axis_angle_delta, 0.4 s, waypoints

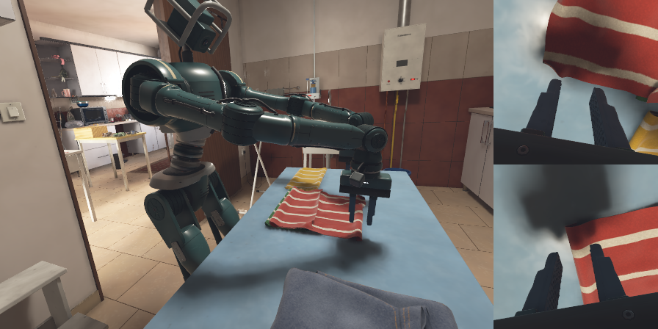R 592 -127 855, -5 0 -100, -100 0 5, 31. L 572 131 866, -7 2 -100, -100 0 7, 31. Base. Camera 574 -763 1172, -40 88 -25, 91 40 -8

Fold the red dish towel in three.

right position: 0.0 0.0 0.0
left position: 1.5 -0.4 -0.3; rotation: -0.05 -1.00 -0.01 1.9
base: 0.0 0.0 0.0
